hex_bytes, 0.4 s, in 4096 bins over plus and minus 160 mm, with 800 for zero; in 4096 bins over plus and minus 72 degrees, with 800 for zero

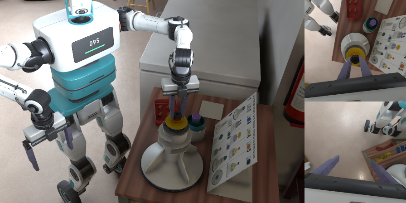R -333 902 729, 0 100 0, 72 0 70, 128. L 114 837 887, 0 100 0, 99 0 17, 30. Base. Camera 1881, 1 66 75, 100 -2 0

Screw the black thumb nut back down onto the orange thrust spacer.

8008008008008008000008008008008008007F1A58800800800
